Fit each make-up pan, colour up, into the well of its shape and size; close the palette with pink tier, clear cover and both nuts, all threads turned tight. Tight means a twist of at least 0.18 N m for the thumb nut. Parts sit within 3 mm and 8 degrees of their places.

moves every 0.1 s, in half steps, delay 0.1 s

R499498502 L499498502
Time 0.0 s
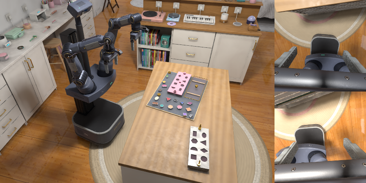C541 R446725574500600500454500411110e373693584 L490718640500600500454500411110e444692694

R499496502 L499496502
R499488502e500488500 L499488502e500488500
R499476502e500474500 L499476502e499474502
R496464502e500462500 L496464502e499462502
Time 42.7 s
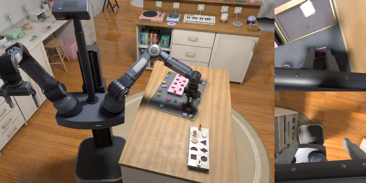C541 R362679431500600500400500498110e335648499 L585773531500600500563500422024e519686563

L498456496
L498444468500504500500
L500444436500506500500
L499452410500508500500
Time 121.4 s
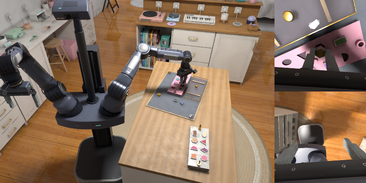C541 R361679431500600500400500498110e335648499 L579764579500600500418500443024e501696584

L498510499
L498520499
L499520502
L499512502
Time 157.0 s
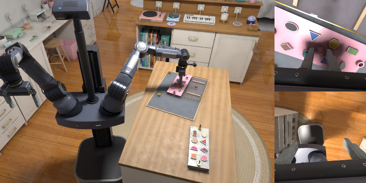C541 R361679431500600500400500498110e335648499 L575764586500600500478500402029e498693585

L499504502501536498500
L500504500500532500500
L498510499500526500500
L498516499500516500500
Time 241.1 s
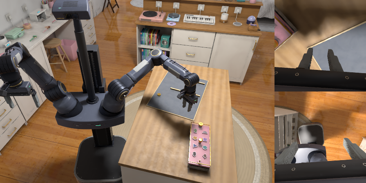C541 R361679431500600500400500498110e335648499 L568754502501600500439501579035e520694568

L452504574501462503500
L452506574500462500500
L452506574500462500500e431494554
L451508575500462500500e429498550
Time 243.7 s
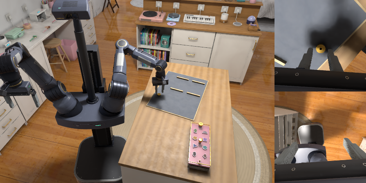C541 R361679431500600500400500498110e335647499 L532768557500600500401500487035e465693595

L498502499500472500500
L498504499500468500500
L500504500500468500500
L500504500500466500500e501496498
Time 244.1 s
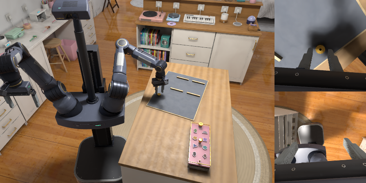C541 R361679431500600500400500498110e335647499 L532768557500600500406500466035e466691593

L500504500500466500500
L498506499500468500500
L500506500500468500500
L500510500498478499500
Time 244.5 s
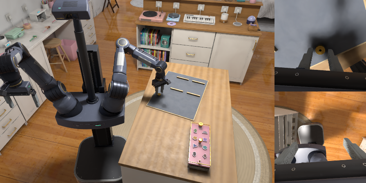C541 R361679431500600500400500498110e335648499 L532770557500600500417500444035e466689593

L499516502500486500500
L497520501500494500500
L498518499
L499510497
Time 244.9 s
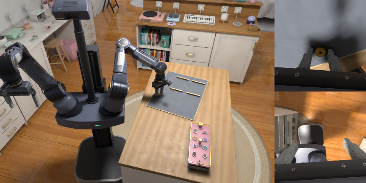C541 R361679431500600500400500498110e335648499 L532774557500600500421500439035e467690593

hold
L500500500
L499500502500500500465
hold
hold
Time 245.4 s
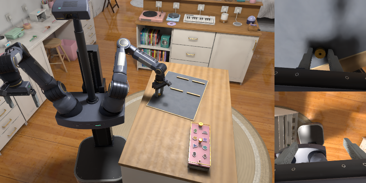C541 R361679431500600500400500498110e335648499 L532774557500600500421500439035e467690593

hold
hold
hold
L500496500
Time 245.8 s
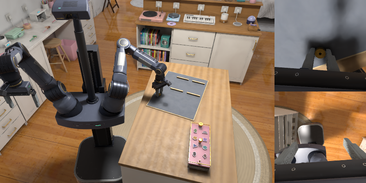C541 R361679431500600500400500498110e335648499 L532774557500600500421500439025e467690593

L500476500
L500456496500498500500
L505448473500486500500e505472484
L513452449500470500500e525466478
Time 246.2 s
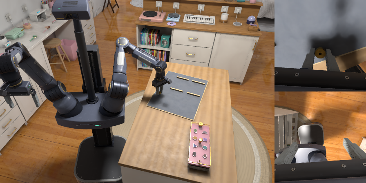C541 R361679431500600500400500498110e335648499 L532767555500600500423500436025e467686591

L519460432500464500500
L520470426500464500500
L520478423500464500500
L521480421498462499500e554464458
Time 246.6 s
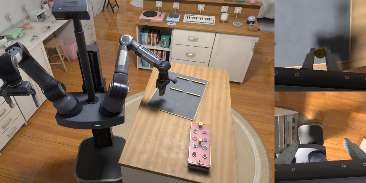C541 R361679431500600500400500498110e335648499 L537760539500600501443501418025e477677583

L521484424498462499500e554468456
L521486424498464499500e553466448
L521486421500464500500e552466443
L520488418500462500500
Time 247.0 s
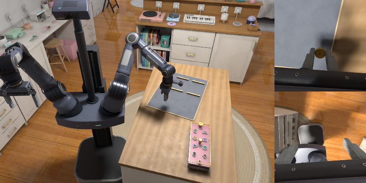C541 R361679431500600500400500498110e335647499 L542757523500600501468501405025e489669572

L522488419498462499500
L521490421498464499500
L521490421498462499500e541476431
L522490419498462499500
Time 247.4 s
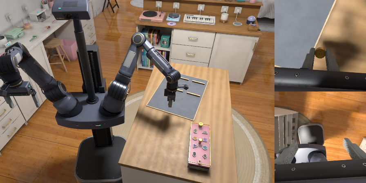C541 R361679431500600500400500498110e335648499 L548755503500600500499501400025e499663557

L521492421498464499500
L521492421500464500500
L520492423500464500500
L519492420498462499500
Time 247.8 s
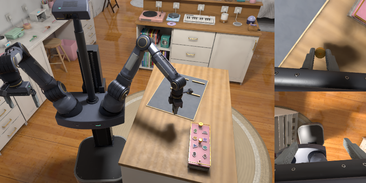C541 R361679431500600500400500498110e335647499 L552754488500600501523501403025e506660541

L521494421498462499500
L521494421498464499500
L519496420498464499500
L519496420498464499500
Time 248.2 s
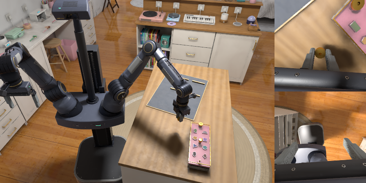C541 R361679431500600500400500498110e335647499 L557753472500600500549500413025e516664531

L520494418500462500500
L521494421500462500500
L520496423498464499500
L521498421498462499500
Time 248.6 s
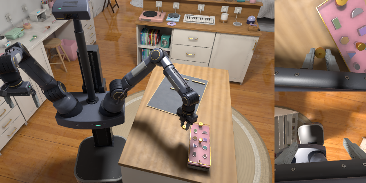C541 R362679431500600500400500498110e335647499 L562752454499600500571501429025e526673520

L520498423499462497500
L519498420499464497500
L520498423498464499500
L521498421498464499500e523558429
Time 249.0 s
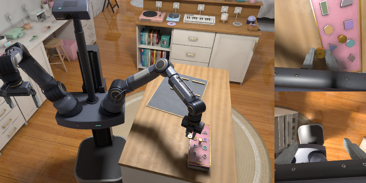C541 R361679431500600500400500498110e335647500 L567752437500600500588500452025e532682506

L521498421498464499500e522570427
L521502421500462500500e510568416
L520504423501462498500e494560407
L518506426499466497500e484558405
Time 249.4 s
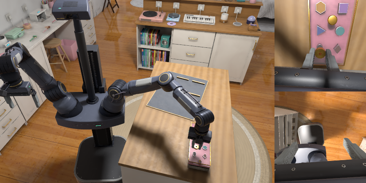C541 R362679431500600500400500498110e335647500 L572753420499600500597501478025e534696488

L512512446499474497500e483550426
L507514469498484499500
L504506486498492499500
hold
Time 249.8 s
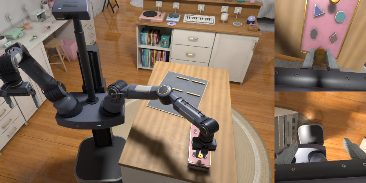C541 R362679431500600500400500498110e335648500 L574756411500600500600500492025e531704477

hold
L498498503
hold
L497498501
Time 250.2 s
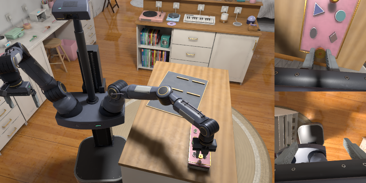C541 R361679431500600500400500498110e335648500 L574756411500600500600500491025e531703477

L497504493
L495510485
L496510488
L498506496
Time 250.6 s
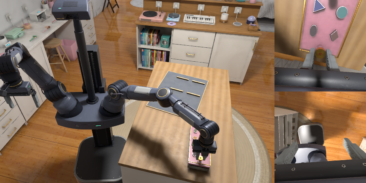C541 R362679431500600500400500498110e335648500 L574758409500600500600500491025e530706474

L498504503
L498504503
L499504502
L497506501
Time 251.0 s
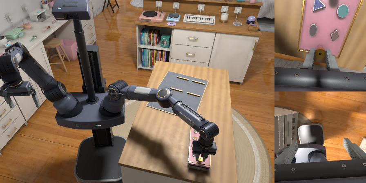C541 R362679431500600500400500498110e335648500 L574759409500600500600500491025e530706474

L497506501
L499504502
hold
hold
L499504502500544500500
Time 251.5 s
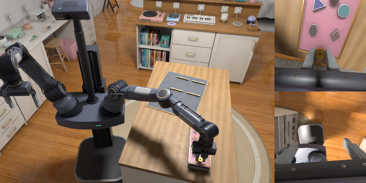C541 R361679431500600500400500498110e335648500 L574760409500600500600500491025e531706474

L499504502500590500500
L499504502500608500500
L499504502500612500500
L499504502500612500500
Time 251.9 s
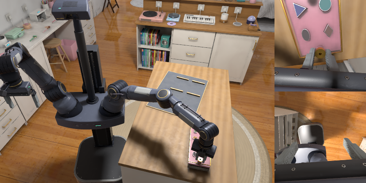C541 R361679431500600500400500498110e335648500 L574760409500600500577500436025e531707474

L499504502500610500500
L499504502500610500500
L499502502500612500500
L499502502500610500500
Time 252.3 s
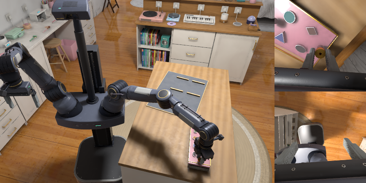C541 R361679431500600500400500498110e335648500 L574760409500600500507500400025e531708474

L499502502500610500500
L499502502500608500500
L500502500500610500500
L500502500500612500500
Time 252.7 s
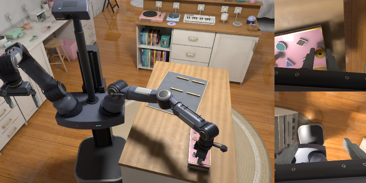C541 R361679431500600500400500498110e335648500 L574760409500600500433500426025e531709474

L500502500500610500500
L500502500498612499500
L500502500498610499500
L500502500500608500500
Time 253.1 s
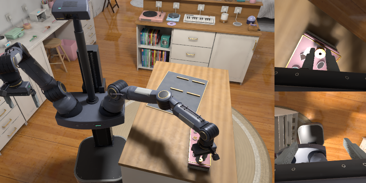C541 R361679431500600500400500498110e335648500 L574760409500600500400500496025e531709474

L500502500500612500500
L500502500500612500500
L500500500498610499500
L500500500498608499500
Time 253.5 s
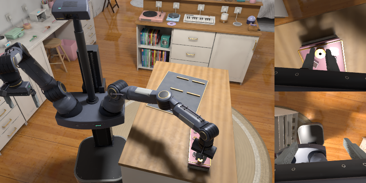C541 R361679431500600500400500498110e335648499 L574760409500600501428499569025e531710474

L500500500500610500500
L499500502500610500500
L497500501498608499500
L497500501498590499500
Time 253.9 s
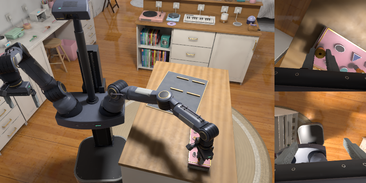C541 R361679431500600500400500498110e335648499 L574760409500600501500499600025e532710474

L497500501499564502510
L497500501499540502507
L497500501500522500500
hold
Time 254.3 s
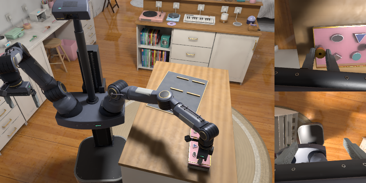C541 R362679431500600500400500498110e335648500 L574760409500600500541500591035e532710474

L499498502
hold
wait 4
L498496503
L497496505
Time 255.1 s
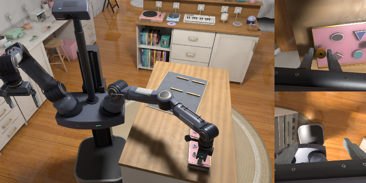C541 R361679431500600500400500498110e335648500 L574760409500600500542500591032e532710474

L497496505
hold
hold
L496496502500456500500
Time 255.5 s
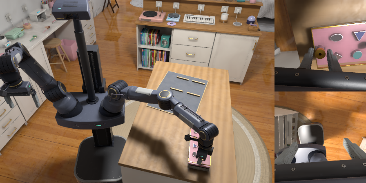C541 R361679431500600500400500498110e335648500 L574760409500600500542500591032e532710475

L496496502498410499500e501492498
L499498502498392499500
L499498502500388500500
L497498501500392500500
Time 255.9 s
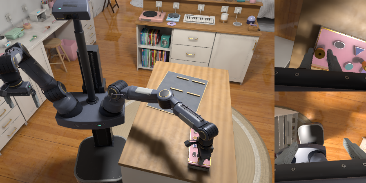C541 R361679431500600500400500498110e335648500 L574760409500600500481500598032e532709475

L496498502500390500500
L498498503500390500500
L500498504500390500500
L499498502500392500500
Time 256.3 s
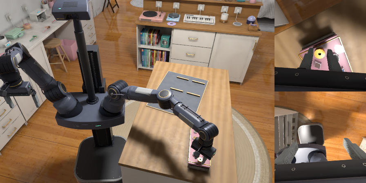C541 R362679431500600500400500498110e335648500 L574760409500600500416500554032e531709475

L499498502500390500500
L496498502500390500500
L496498502500390500500
L498496503498392499500
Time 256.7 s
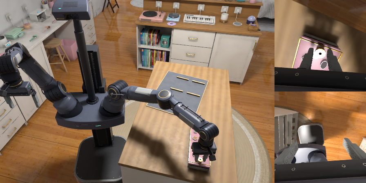C541 R362679431500600500400500498110e335648500 L574760409500600500403500476032e531709474

L499496502498390499500
L498496503500390500500
L496498502500390500500e497492493
L498498503500388500500
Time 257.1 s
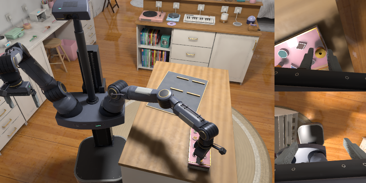C541 R362679431500600500400500498110e335648500 L574760409500600500450500414032e531708475

L499496502500390500500
L499498502500392500500
L497498501500388500500
L496496502498388499500
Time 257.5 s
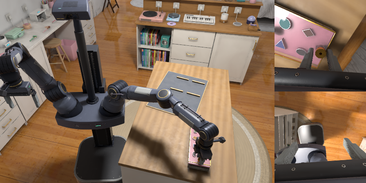C541 R361679431500600500400500498110e335648500 L574760409500600501529501404032e531707474

L496496502498392499500
L499498502500392500500
L499498502500394500500
L499498502500410500500
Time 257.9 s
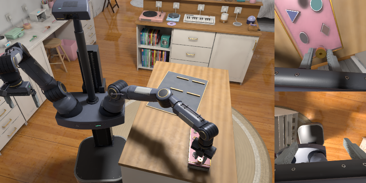C541 R361679431500600500400500498110e335648500 L574760409500600500589500454032e531707474

L498496503500436500468
L496498502500462500500
L497498501498480499500
hold
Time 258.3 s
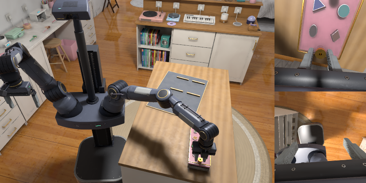C541 R362679431500600500400500498110e335648500 L574760409500600500600500494032e531706474

hold
hold
hold
hold
L498496503500544500500
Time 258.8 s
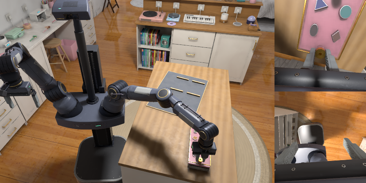C541 R362679431500600500400500498110e335648500 L574760409500600500600500496023e531706475

L498498503500590500500
L498498503500610500500
L498496503500612500500
L496496502500612500500
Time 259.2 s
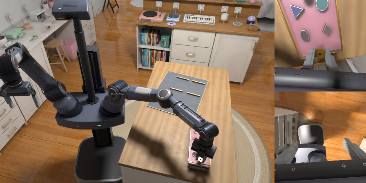C541 R362679431500600500400500498110e335648500 L574760409500600500571500430023e531707475

L496498502500608500500
L496498502500610500500
L496498502500608500500
L498498503500608500500
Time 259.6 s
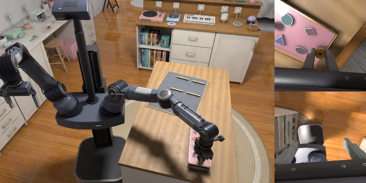C541 R362679431500600500400500498110e335648500 L574760409500600500499500400023e531708475

L497498505500610500500
L497498505500612500500
L497498505501610498500
L495498504501608498500
